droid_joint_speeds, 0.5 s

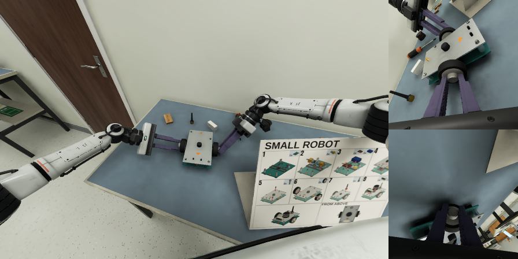R joints 83 51 -108 75 -40 69 124, 463 -205 885, -21 66 -72, -81 29 50, 23. L joints 60 30 -79 69 -51 50 -117, 529 -15 884, -1 -87 -50, -82 29 -50, 23. Torso joints 398. Base. Camera 149 -16 1369, 68 -14 -72, -20 -98 0

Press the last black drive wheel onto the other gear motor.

[0.00, 0.00, 0.00, 0.00, 0.00, 0.00, 0.00, 0.71, 0.00, 0.00, 0.00, 0.00, 0.00, 0.00, 0.00, 0.71, 0.000, 0.000, 0.000, 0.000]
